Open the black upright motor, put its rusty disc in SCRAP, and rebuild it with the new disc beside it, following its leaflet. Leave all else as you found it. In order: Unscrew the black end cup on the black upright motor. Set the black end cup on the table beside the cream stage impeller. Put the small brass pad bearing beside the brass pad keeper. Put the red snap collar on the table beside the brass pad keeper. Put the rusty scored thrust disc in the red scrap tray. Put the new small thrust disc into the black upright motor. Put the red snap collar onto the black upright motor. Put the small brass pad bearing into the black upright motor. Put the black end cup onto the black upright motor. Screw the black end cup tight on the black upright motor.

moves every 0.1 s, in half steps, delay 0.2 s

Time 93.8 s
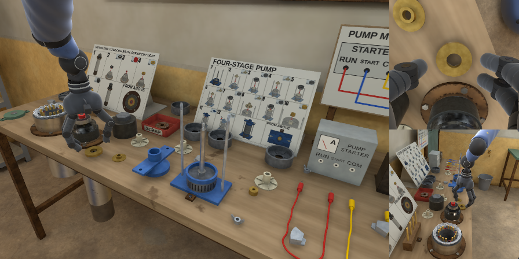C528 R415606429500600500412500453068t500452677i515543678m485542678e456467340

Ri500506501
hold
R497502500
R499506502
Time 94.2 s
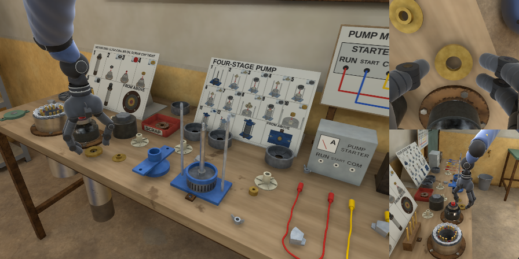C528 R415607429500600500412500453065t500455677i515543678m485543678e457468341

R499510502
R497510500
R497508500
R497508500
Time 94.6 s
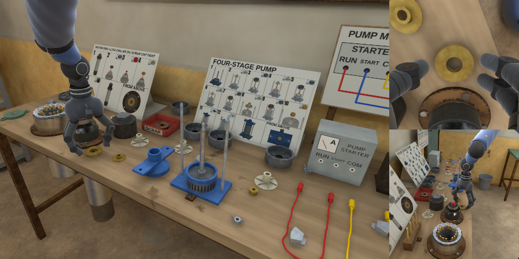C528 R415610429500600500412500453066t500455677i515543678m485543678e457470342

R497508500
R497508500
R497508500
R497508500
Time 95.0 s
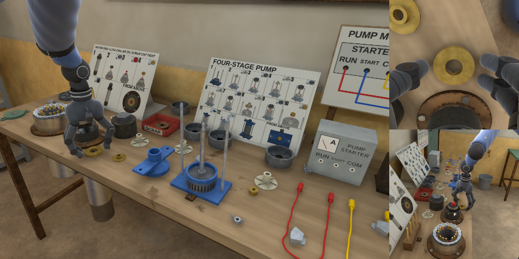C528 R415611429500600500412500453066t500455677i515543678m485544678e457471342

R498506499
R498502499
hold
hold
